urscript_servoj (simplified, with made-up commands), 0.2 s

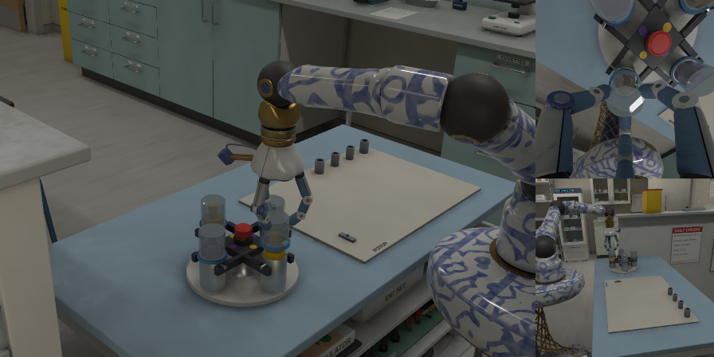R joints -91 57 -82 95 57 81 83, 411 323 162, 0 -1 -100, 15 -99 1, 41, tips 0 -27 145, 25 15 145, -25 15 145. Torso joints 528. Base. Camera -310 1124 764, 61 -66 -44, -72 -69 3
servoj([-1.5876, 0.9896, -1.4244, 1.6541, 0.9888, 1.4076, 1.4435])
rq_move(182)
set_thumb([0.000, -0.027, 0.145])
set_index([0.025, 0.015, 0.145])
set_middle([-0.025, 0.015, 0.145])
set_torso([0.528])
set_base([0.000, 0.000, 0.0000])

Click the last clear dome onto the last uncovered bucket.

servoj([-1.5859, 1.0049, -1.4052, 1.6723, 1.0069, 1.3805, 1.4336])
rq_move(209)
set_thumb([0.000, 0.005, 0.126])
set_index([-0.016, -0.008, 0.115])
set_middle([0.014, -0.009, 0.115])
set_base([0.000, 0.000, -0.0004])
